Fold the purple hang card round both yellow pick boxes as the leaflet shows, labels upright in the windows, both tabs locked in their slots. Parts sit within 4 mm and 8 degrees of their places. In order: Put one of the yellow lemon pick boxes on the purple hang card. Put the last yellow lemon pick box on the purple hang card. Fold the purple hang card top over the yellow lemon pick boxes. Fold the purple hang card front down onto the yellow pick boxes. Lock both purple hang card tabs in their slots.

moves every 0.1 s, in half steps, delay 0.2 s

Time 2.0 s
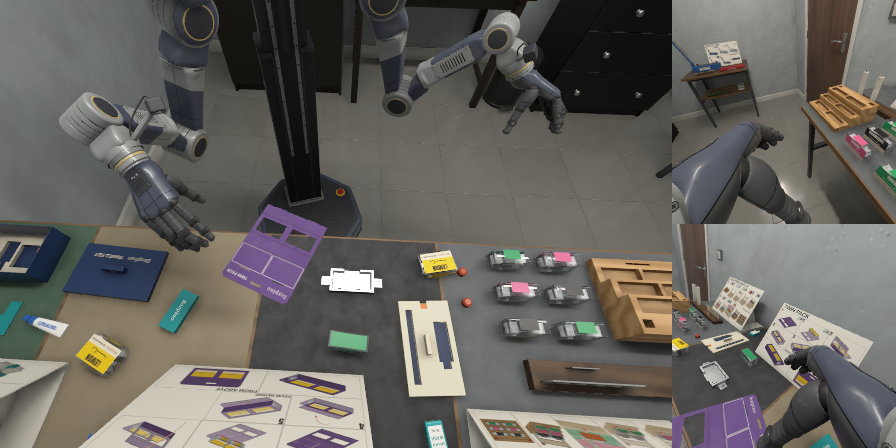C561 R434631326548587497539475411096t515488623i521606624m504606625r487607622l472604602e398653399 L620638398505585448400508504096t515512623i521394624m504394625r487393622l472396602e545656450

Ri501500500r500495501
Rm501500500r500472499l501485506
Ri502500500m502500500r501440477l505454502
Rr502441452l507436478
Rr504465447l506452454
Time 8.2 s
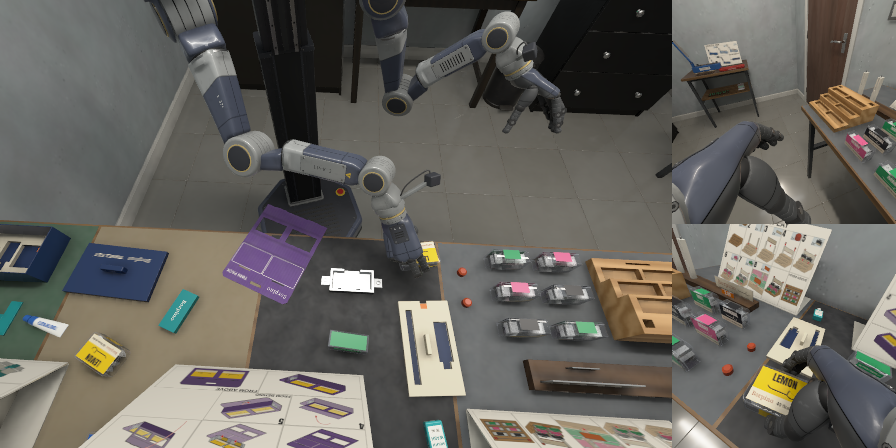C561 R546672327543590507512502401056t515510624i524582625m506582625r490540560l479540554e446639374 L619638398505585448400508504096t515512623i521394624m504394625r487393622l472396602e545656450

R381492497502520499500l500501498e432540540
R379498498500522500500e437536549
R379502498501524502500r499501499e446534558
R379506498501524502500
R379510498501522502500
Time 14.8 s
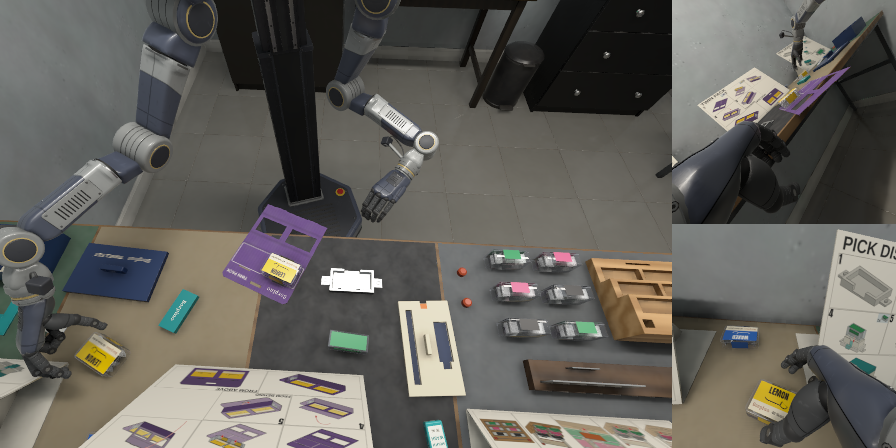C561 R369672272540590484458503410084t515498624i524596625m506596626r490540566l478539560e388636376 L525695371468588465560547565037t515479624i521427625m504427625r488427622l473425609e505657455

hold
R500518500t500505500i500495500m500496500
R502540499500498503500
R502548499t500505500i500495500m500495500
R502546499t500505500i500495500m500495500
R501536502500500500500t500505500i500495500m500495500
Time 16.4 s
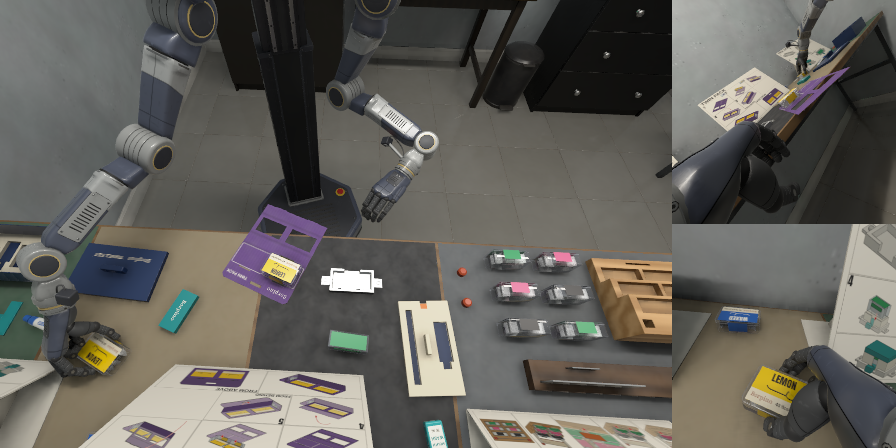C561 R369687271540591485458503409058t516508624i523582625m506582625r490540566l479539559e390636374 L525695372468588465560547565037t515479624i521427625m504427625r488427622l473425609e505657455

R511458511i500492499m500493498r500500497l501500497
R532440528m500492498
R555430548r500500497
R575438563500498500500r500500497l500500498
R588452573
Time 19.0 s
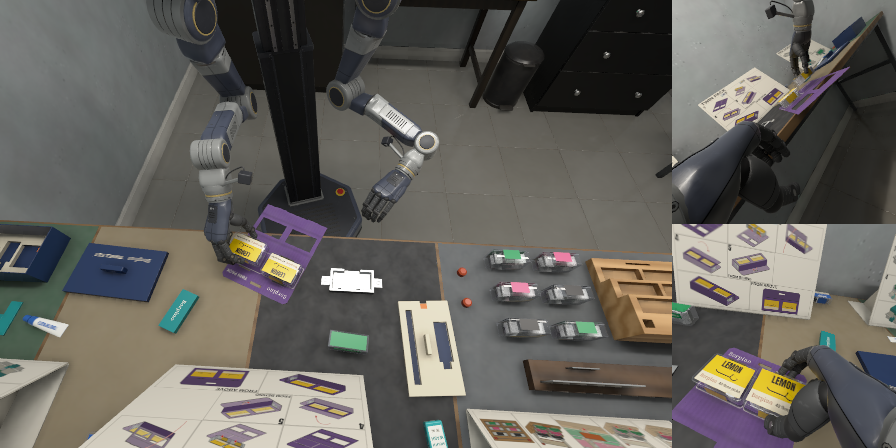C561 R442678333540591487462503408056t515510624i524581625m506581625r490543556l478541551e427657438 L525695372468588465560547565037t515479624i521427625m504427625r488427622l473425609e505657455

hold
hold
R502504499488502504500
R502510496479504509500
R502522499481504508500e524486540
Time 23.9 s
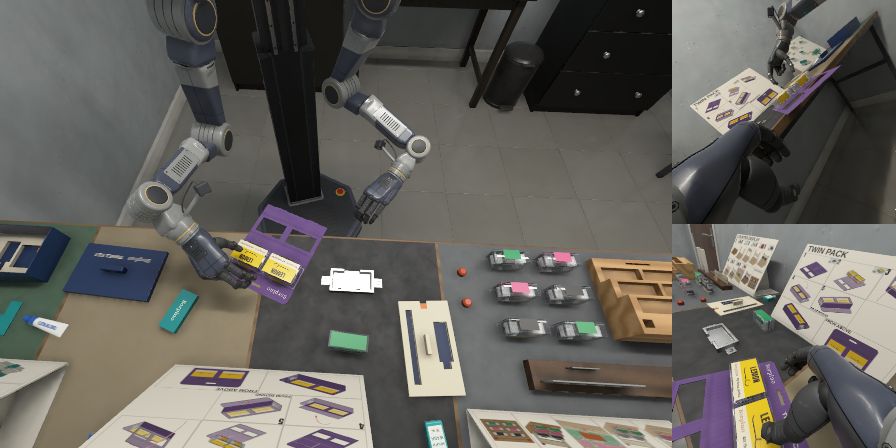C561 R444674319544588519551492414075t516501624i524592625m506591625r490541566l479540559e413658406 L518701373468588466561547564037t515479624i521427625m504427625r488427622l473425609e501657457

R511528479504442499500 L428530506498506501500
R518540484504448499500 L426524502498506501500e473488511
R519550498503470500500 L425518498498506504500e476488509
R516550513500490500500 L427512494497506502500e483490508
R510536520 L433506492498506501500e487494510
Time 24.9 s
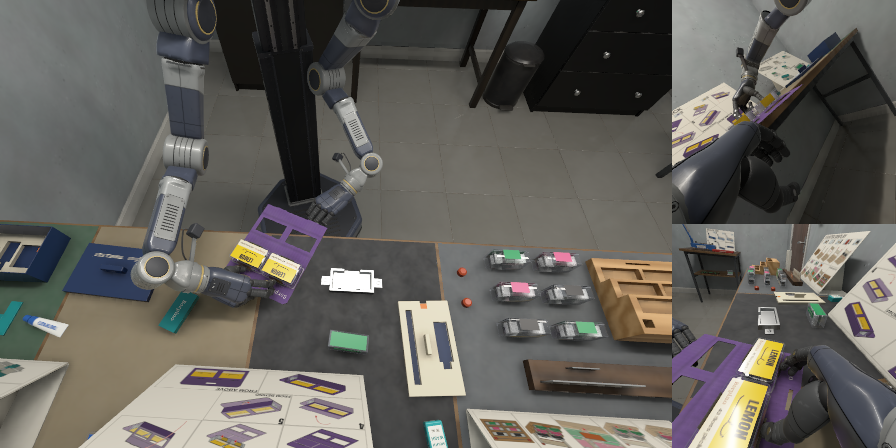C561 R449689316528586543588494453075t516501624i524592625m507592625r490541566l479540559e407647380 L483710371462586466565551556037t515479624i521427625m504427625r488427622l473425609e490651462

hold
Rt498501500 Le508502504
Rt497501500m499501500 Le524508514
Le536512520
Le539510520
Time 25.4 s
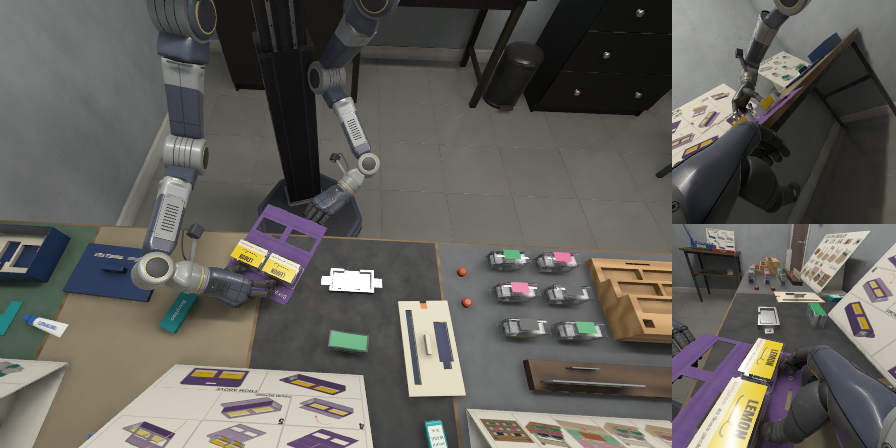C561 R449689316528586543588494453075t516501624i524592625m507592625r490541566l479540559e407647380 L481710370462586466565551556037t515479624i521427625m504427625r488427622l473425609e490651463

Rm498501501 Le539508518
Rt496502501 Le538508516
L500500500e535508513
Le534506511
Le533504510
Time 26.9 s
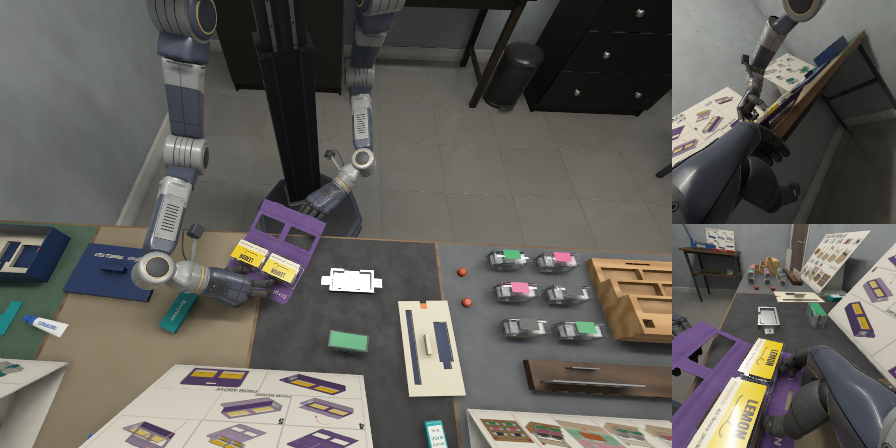C561 R449689316528586543588494453064t518508625i523588626m507588625r490541561l479540555e407647380 L477700366461585465563552558037t515479624i521427625m504427625r488427622l473425609e515656471

Rr500500502l500500501 L464430480497488502500r500499500
Rr500500503l500499502 L458444469497486502500
Rt497495499l500499502 L455462462495486504500
Rr499500502l500500502 L454480457495486504500
Ri500501499m499503500 L453494453497488502500
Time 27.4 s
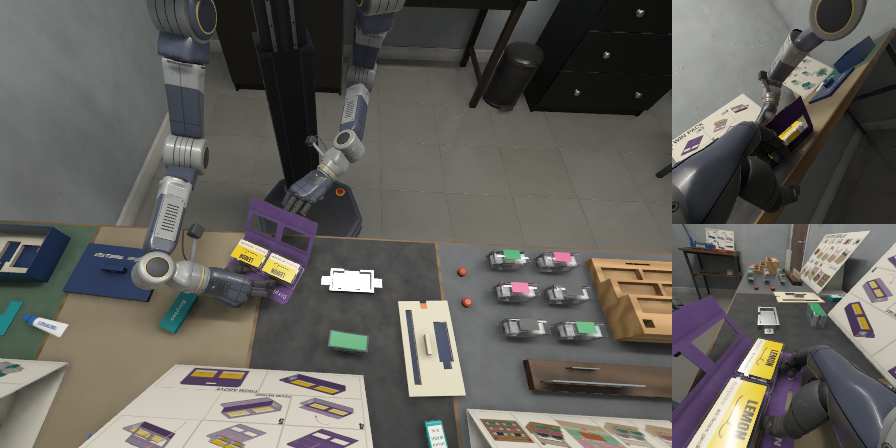C561 R449689316528586543588494453066t518508625i523590626m507588625r491541562l479540556e407647380 L468682360464584459555555563037t515479624i521427625m504427625r488427622l473425609e517656472

Rr500499502l500500501 L456500451497488502500
Rl501500501 L462502448497490502500
L466500448497492502500
L473500453497494502500
L478500459495496504500
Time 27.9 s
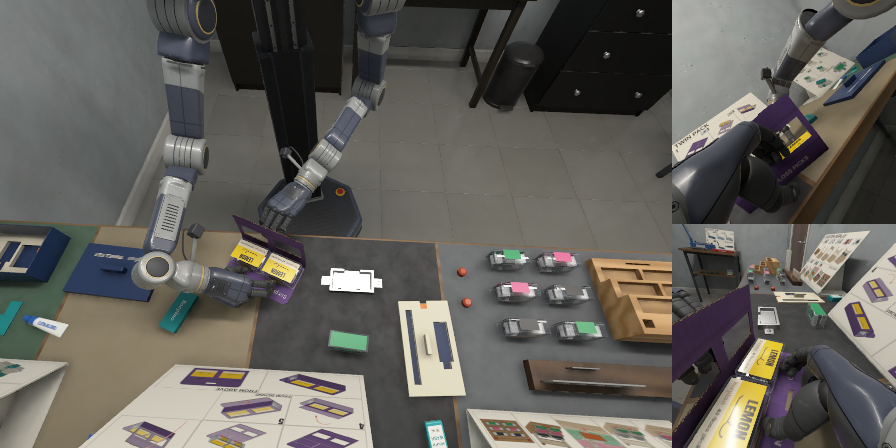C561 R449689316528586543588494453068t517507625i523591625m507588625r490540564l479540558e407647380 L456681346466581452547558566037t515479624i521427625m504427625r488427622l473425609e522659457

Rt498496500 L482500464500498503500
L485502468504498502500r499492502
R501504504 L490504477507500502500r499487504
R500496503 L493508488507500502500r499487504
R492490483l500500501 L499510496508500504500r500490502
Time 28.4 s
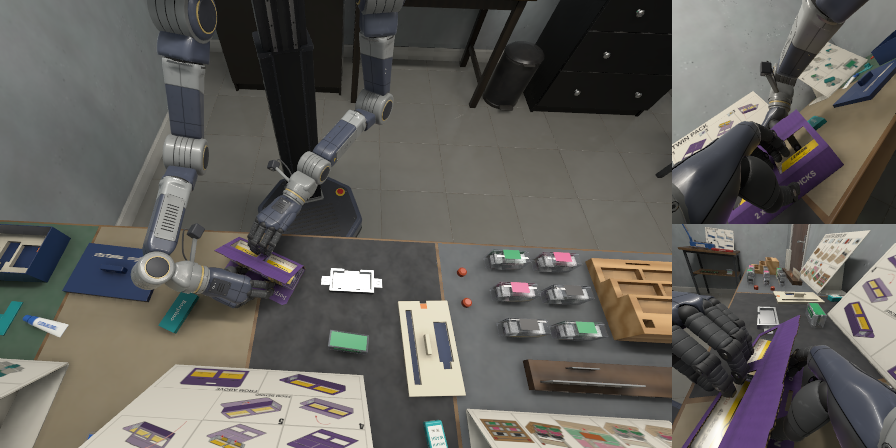C561 R449689316528586543588495453069t516506625i523591625m506590625r490540565l479540558e407647380 L451681336466580451544560567037t515479624i521427625m504427625r488433620l473425609e526659442

R482488461i501499501r500500501 L500514500511502504500
R476482443492508503500t500498500i501500501m500501501 L500516500509502505500r500496501
R472472435481518508500m500501500l500499501 L500514500508500507500
R482456451481522508500t500499500 L500512500507500505500r500502500
R497440474485522504500 L501508502505500503500r500504500
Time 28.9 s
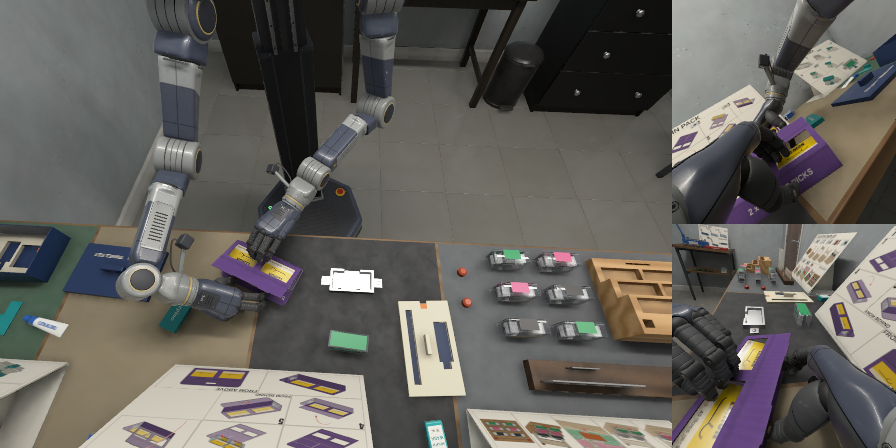C561 R445686306528588539586495450074t515502625i523591626m506591625r490540565l479540559e406642374 L450684334463582456542557571037t515479624i521427625m504427625r487420622l473425609e527659437

R514442499493516501500 L502506503504500505500r500505500
R526454520502506499500 Lr500506500
R530478532508500494500 Lr500507499
R528504536511500491500 Lr500508499
R518512526508500494500 L501504504r500509498
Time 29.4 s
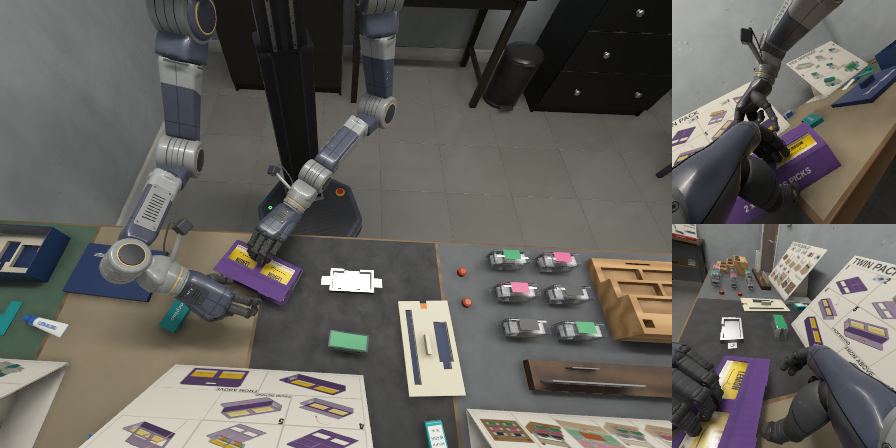C561 R447673303531591528579492439075t515502625i524592626m506592625r490540566l479539560e405644377 L450684334460581458540557572037t515479624i521427625m504427625r487421623l473425609e528658437

Lr500509498
R502500503 Lr500509498
hold
Lr501508499
R501498502
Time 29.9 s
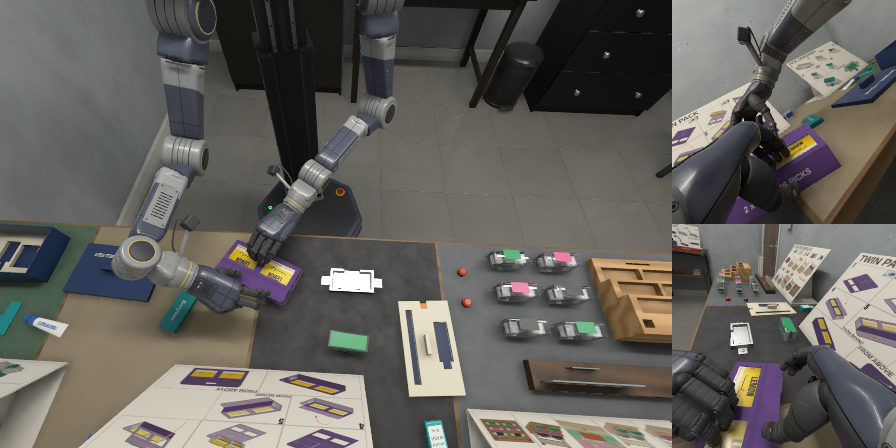C561 R450674307534588532578492438075t515502625i524592626m506592625r490540566l479539560e407647379 L450684334460581458540557572037t515479624i521427625m504427625r487426621l473425609e528658436

hold
R502498503
hold
Lr500505500
R501498502
Lr500504500
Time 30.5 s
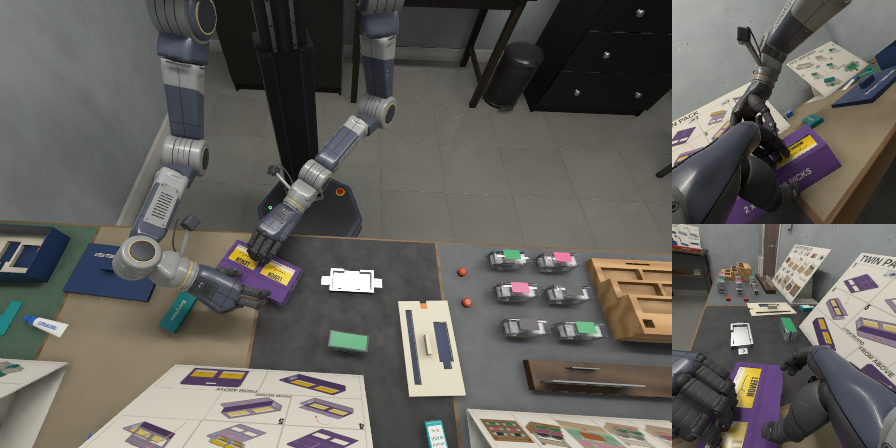C561 R450674307534588532578492439075t515502625i524592626m506592625r490540566l479539560e407647380 L450684334460581458540557572037t515479624i521427625m504427625r488428621l473425609e528658436

Lr500504499
R501504502 Lr500503499
R499524498503500500500 L502504503500500500500
R496540498503502500500 L504504505498502501500
R497546500 L502504506497500505500
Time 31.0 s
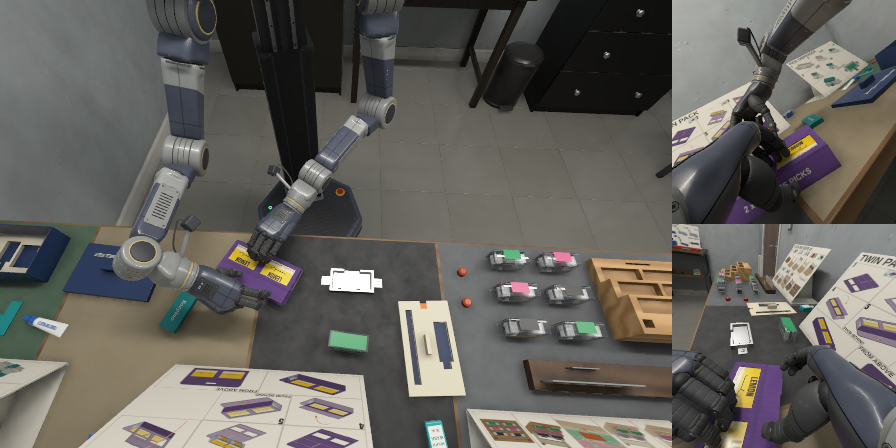C561 R450675307534588532578492439075t515502625i524592626m506592625r490540566l479539560e407647379 L450684334460581458540557572037t515479624i521427625m504427625r488428622l473425609e528658436

R501546504 L502502506495498507500r500502499
R506540511 L502498506494500505500
R509534518t495501500 L502496503494500505500
R511522524t495501500 L501496502495498504500r500498501
R511506524 L500496500495498504500r500497501
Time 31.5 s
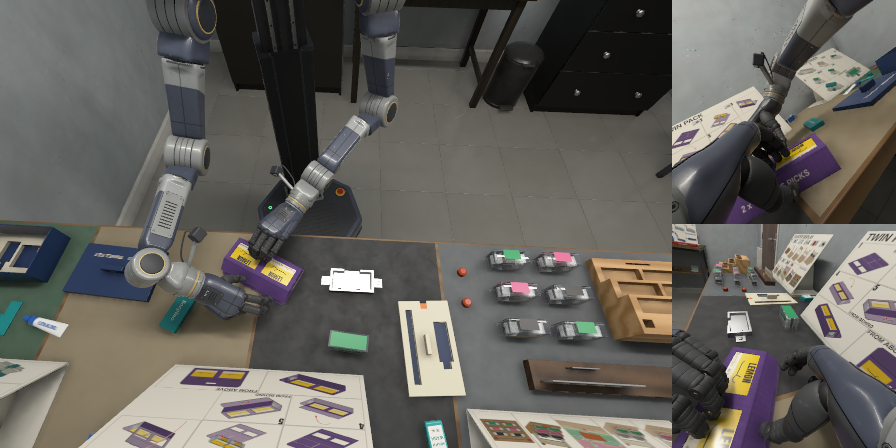C561 R450686307534588534578493438075t517501624i524592626m506592625r490540566l479539560e408647380 L450685335457578454538562569038t515480624i521427625m504427625r488430620l473425609e529658438

R511500524 L500496500497500502500t499498500r500497501
R511500524t503500500 L500498500
R510500523t505499500 L499498498t499496500
R509500521t507498500 L499498498500500500500
R508502517t509498500 L499500496502500499500t499494500
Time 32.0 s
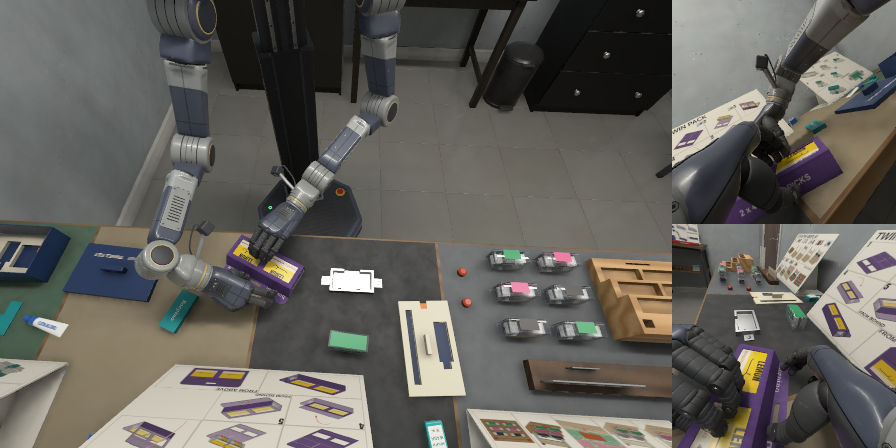C561 R452687312534588533578493438073t508504624i524592626m506592625r490540566l479539560e409650385 L450684335456576452537564568040t515483624i521427625m504427625r488427622l473425609e530659438

Rt510497500 L499502496505500496500t499493500
R502504506t512497501 L499502496508502494500t499492500
R500504500t512497501 L499502496509502493500t499492499
R497502492t511497501 L500502497506500495500
R494500487 L502502499503500498500t499492499
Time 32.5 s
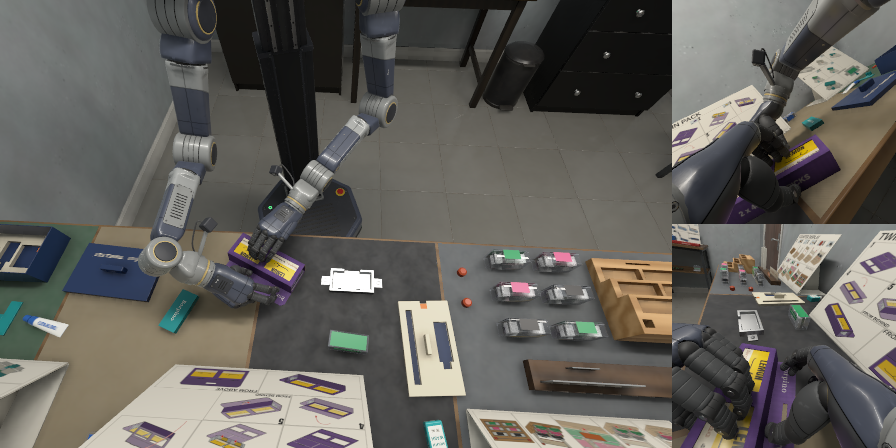C561 R453687313534588533578493438074t512503624i524592626m506592625r490540566l479539560e409651387 L450685335458580457540559571040t515482625i521427625m504427625r488427622l473425609e529659438

R497496490 L502500499503500498500
R498494494 L501498502t499493499
R499492496 L501496502502500499500
R499490498t502499500 L501494502
Lt500494499r500502500
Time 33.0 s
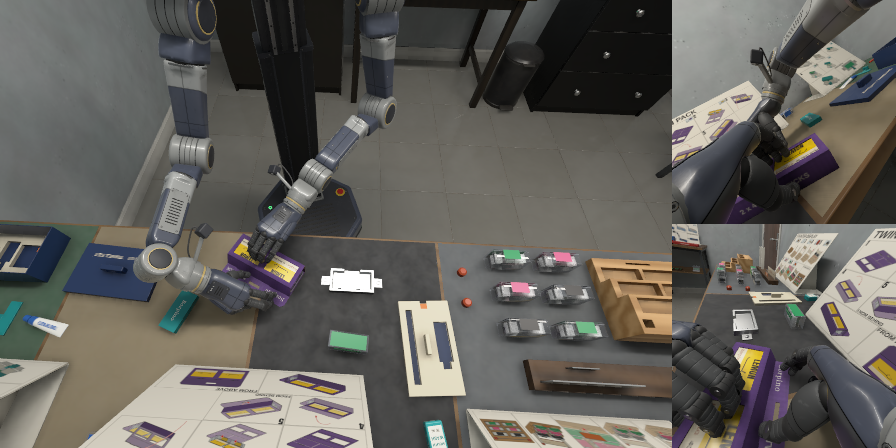C561 R451687310534588533578493438076t519501625i524592626m506592625r490540566l479539560e409650384 L450685335460583460541555573037t515479625i521427625m504427625r488425622l473425609e528658437

Rt500500499
Rt499500499 Lr499502500
Lt500496499
Rt499500500 Lr500502499
Rt499500500 Lt501497499r500502499
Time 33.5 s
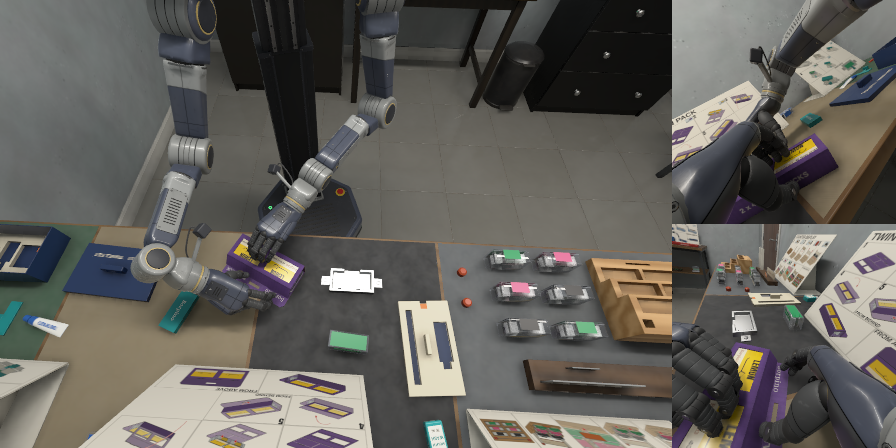C561 R451686309535588533578493438076t518501624i524592626m506592625r490540566l479539560e408649383 L450684335461583460541555573036t514478624i521427625m504427625r487426622l473425609e528658436

R502502503500502500500t498501500 L501498502498502501500
R503506508500508500500t498501501 L502498499494508505500r500501500
R503508513500512500500 L505498496489510509500r500499500
R504504515 L506500495487504510500t500497500
R509502518 L505502496491500507500
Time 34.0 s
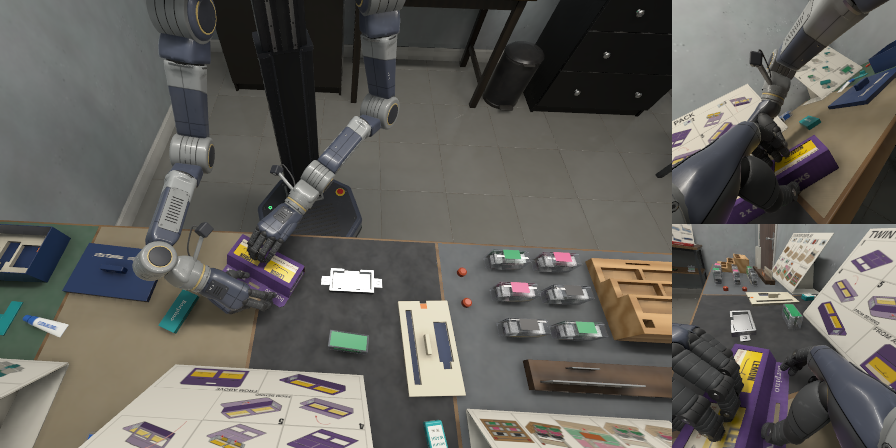C561 R451687310536588532576493435075t515501624i524592626m506592625r490540566l479539560e409650384 L450684334457581459543558569037t515479624i521427625m504427625r487428621l473425609e530658435

R509504518 L500502497497500502500
R508506517t507499500 L500504497503500498500
R507508515t509498500 L499504496506502495500t497494500
Rt511497500 L499504496508502494500
Rt512497500 Lt496495500
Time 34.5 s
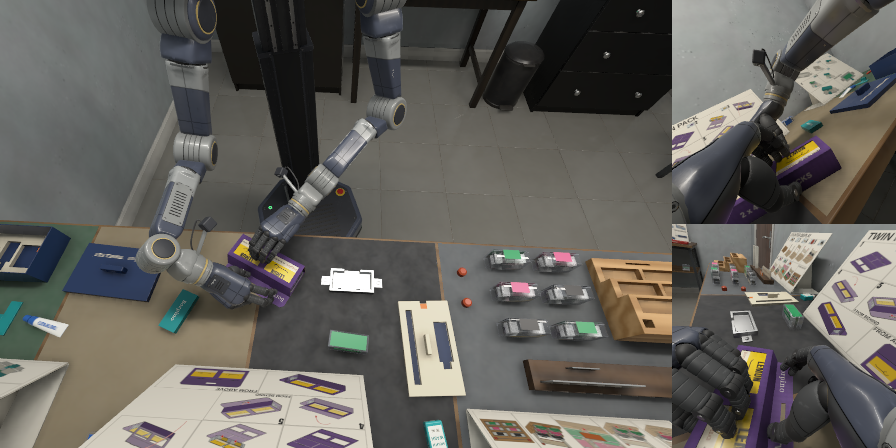C561 R452686312536588531575493434073t508504624i524592626m506592625r490540566l479539560e409652387 L451684334454578458542561567038t517480624i521427625m504427625r487427621l473425609e534657433

Rt513497501
Rt514497501 Lt495494499r501500501
Rt514497501
Rt514496500
Lt495494499
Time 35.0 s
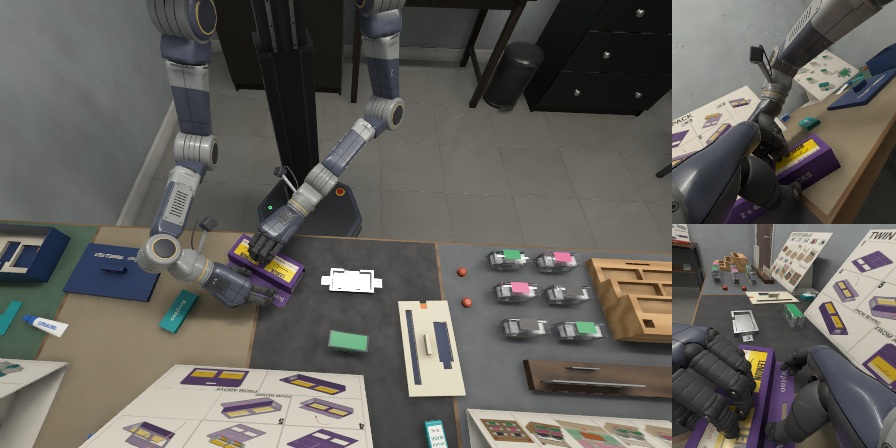C561 R452687313535588531575493434073t513503624i524592626m506592625r490540566l479539560e409652388 L451685334456581460544558569038t516480625i521427625m504427625r487426622l473425609e533657433

R505504506t513496500
R504504505t513496500 L500502497499500498500
R502504503t513496500 L500502497500500497500t495494498
R501504502 L500502497502500499500
R501502502t512496499 L500504497502500499500t495493498
R501500502 L499504498502500499500t495493499r499501499
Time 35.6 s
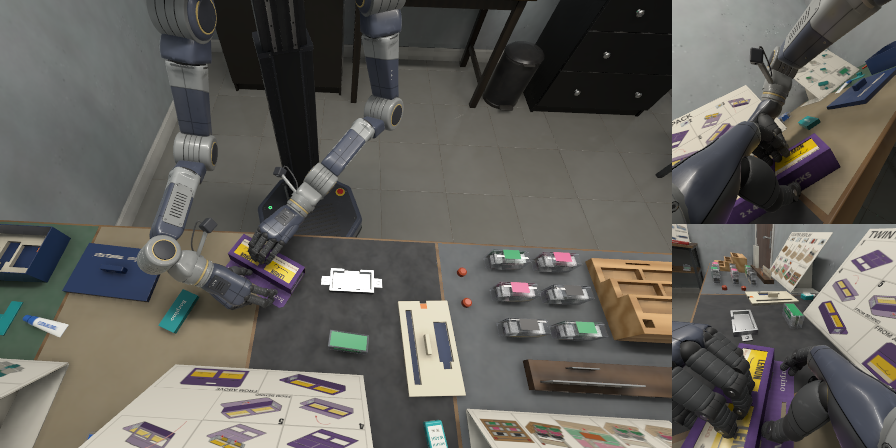C561 R452687312536588531575493434074t516502625i524592626m506592625r490540566l479539560e409652387 L451685334457581461544557569038t516480624i521427625m504427625r488426622l473425609e532657433

R501500502t509497499 L499502498
R500498500 Lr499502499
R499498498t507497499 Lt497492499r500503500
R498496497t506497500
R498496497t505497500e491496495 Lt499493499m500501499
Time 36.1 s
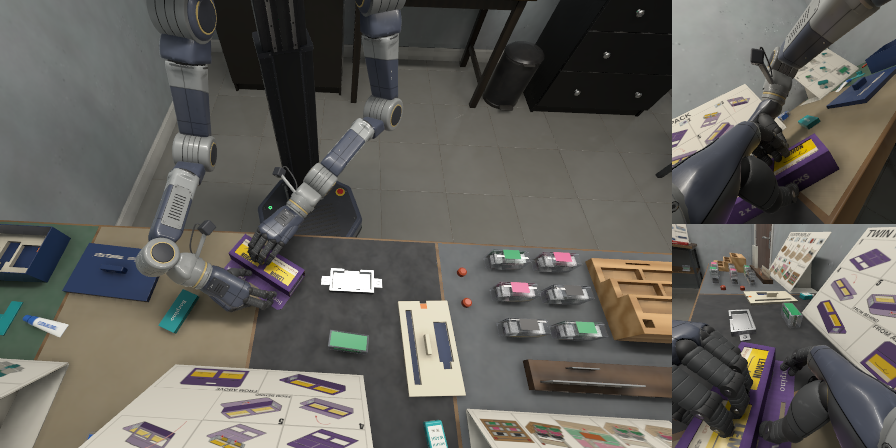C561 R452687311536588531575493434075t519501624i524592626m506592625r490540566l479539560e409651386 L451685333457582461545556570038t513480624i521427625m504426626r487425621l473425609e532657433

Rt503498500
Rt501499500 Lt500494499m500502499r501504500
R501498502t500499500 Lt501494499m500501500
Rt499499500 Lr501505499
R501500502t498500500 Lt501494500m500500501
R499504498t497501500 Lt501495500m500499501
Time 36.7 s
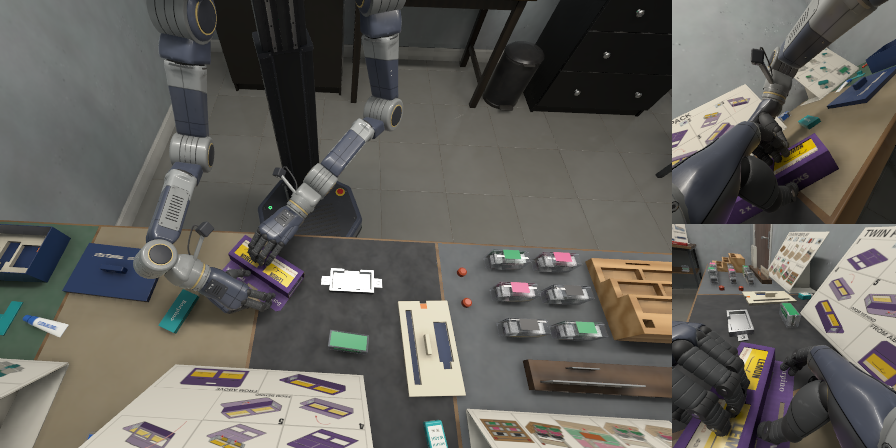C561 R451687310536588531575493434077t520500624i524592626m506592625r490540566l479539560e408651385 L451685333457582461545556569036t513478624i521427625m504428625r487425622l473425609e532657432

R498508497t497501500 Lr500505499
R499508498t497501500 Lt502496499r500505499
R500510500t498501500 Lt502497499
R500508500t498502500 Lr500505499
R500508503t496502500 L498502501t501498499
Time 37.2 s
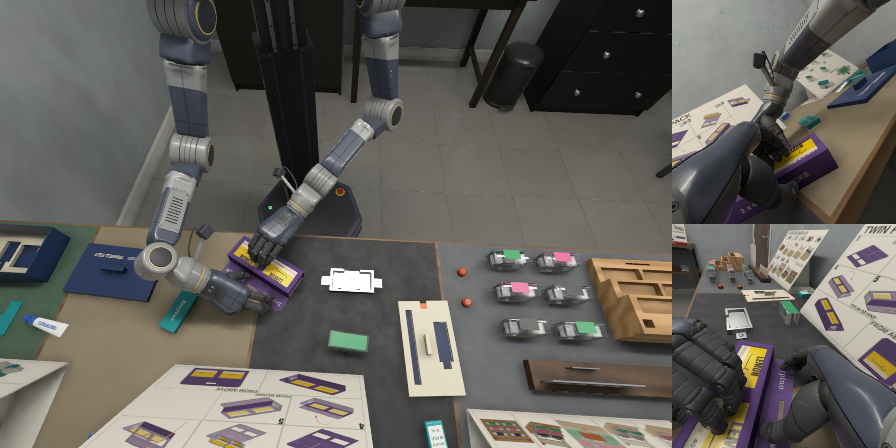C561 R451689309536588531574493433077t518500624i524592626m506592625r490540566l479539560e408650385 L451685333457582461545556569035t514477624i521427625m504427626r488426622l473425609e532657432

R501508504t495503500 L497502500t501499500
Rt494503500 L499502498
L499500498t501499500
Rt493504500 Lr500504500
Rm500500501 L499500498
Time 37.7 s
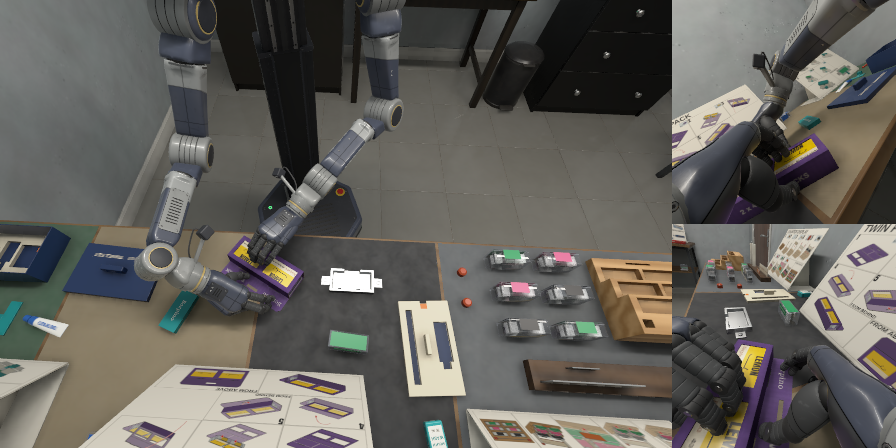C561 R451689309536588532574493433077t518500624i524592626m506592625r490540566l479539560e408650384 L451685333457582461545557569036t515478624i521427625m504427626r488427621l473425609e532657432

Rt492505500 Lt501498500
hold
Rt492505500 L499502498r500502500
Rt491505500 Lr500501500
Rt491506500
Rt491506500
Rt490506500 Lr499500500
Rt490507500m500499500 L499500498t502497500
Lr500499500
Rt490507500 L499498498
Rt490507500
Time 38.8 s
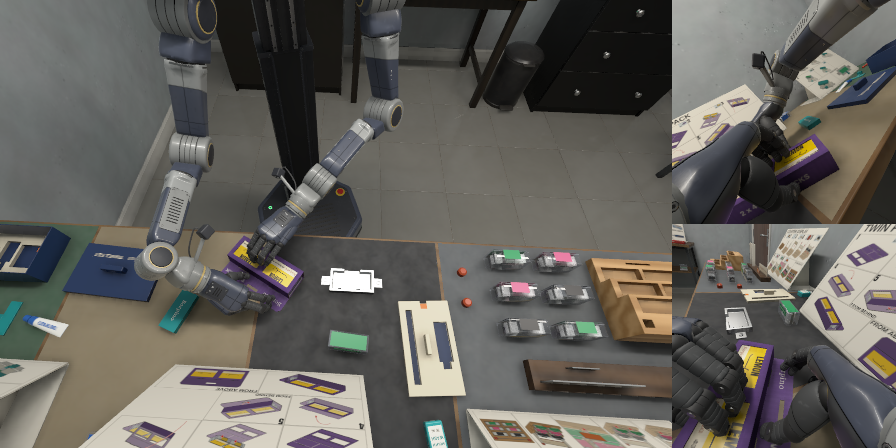C561 R451689309536588532574494433076t517501624i524592626m506592626r490540566l479539560e408650385 L450684333457582461545556569038t515479624i521427625m504427626r487428621l473425609e532657431

L497498500r500499500
Rt489508500 L497496500
hold
Rt490508499 L499494498500500500500t500498499
L499494498
L499492498
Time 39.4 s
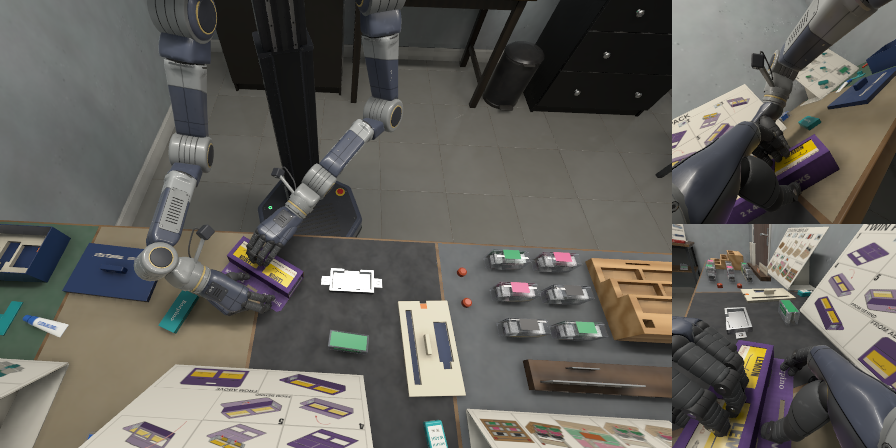C561 R451688309536588532574494433075t516501625i524592626m506591626r490540566l479539560e408650384 L450684332458582462545556570038t516479625i521427625m504427626r487427621l473425609e532657431

Rt490507499 L499492498t500497500
hold
Lt500496500
Rm500501500
Lt500495499
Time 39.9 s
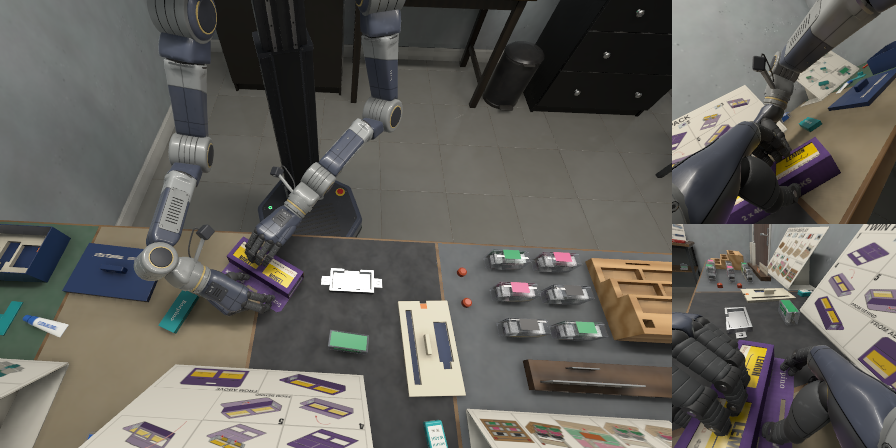C561 R451689309536588532574494433074t515502624i524592626m506591626r490540566l479539560e408650384 L450683332458582462545556570039t515481625i521427625m504427626r487427621l473425609e531657431

hold
R500508500t491506500 L503498500502502499500t500502500i500494500m500495500r500494500l500494500
R498496497 L511494504502506496500t500511500i500487500m500488500r500487500l500487500
R493484491496502498500t491505500 L518490514501510492500t500513500
R485472484496506498500t495502500 L523484530499506488500
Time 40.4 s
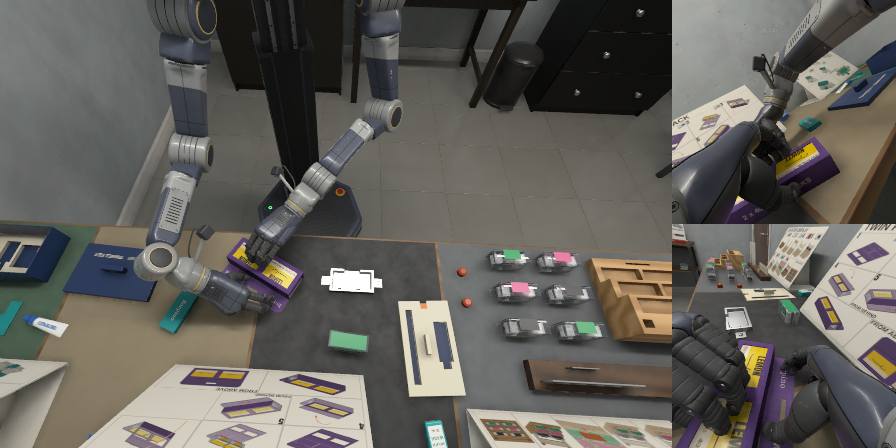C561 R451688309535588532574495433073t513504624i524592626m506592626r490540566l479539560e408650384 L450682332458583463546555569041t515480624i521424625m504424626r487424621l473422610e532657430

R478464485499508498500t504497501 L526478546497502487500
R471460489t508495501 L531476559496500485500t500501500
R468462492t508495500 L534478562496500488500
R469466493 L532482556
R475472497 L529488546
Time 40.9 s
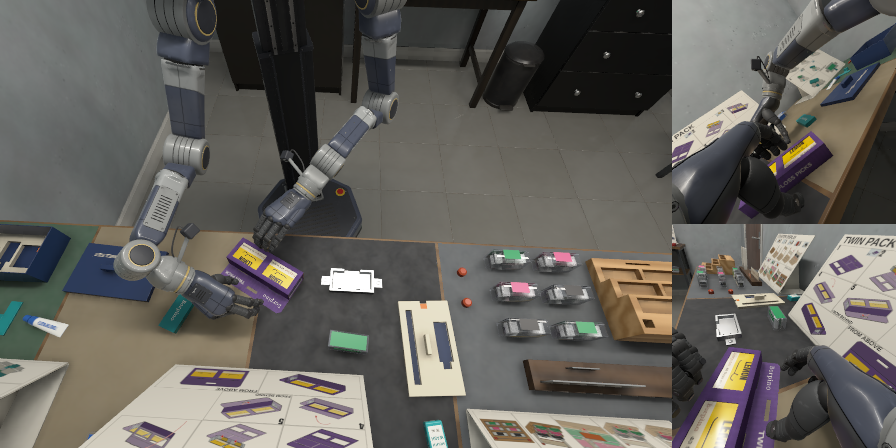C561 R445680305538588530571493430073t511504625i524592626m506592626r490540566l479539560e406648382 L458677343466586462555551567062t515492624i521415625m504415626r487414621l473412609e530659442

R482478499 L522492534
R487484500 L513496523
L507498512499500498500
hold
L501500502
